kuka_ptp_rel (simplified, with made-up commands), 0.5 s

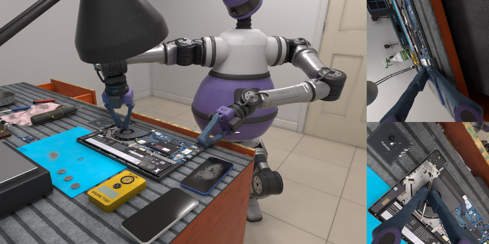R joints 75 81 -69 97 94 -107 27, 386 -508 795, -21 4 -98, 18 98 0, 3. L joints 77 -5 -94 77 27 -29 147, 524 -267 784, 47 -79 -39, -20 33 -92, 0. Torso joints 40. Camera 1191 -418 1126, -92 13 -38, 13 99 1

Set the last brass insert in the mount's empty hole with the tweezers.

R: PTP_REL {A1 -0.62, A2 1.48, A3 -0.08, A4 2.00, A5 0.50, A6 0.79, A7 0.55}
R: GRIP(6.0)
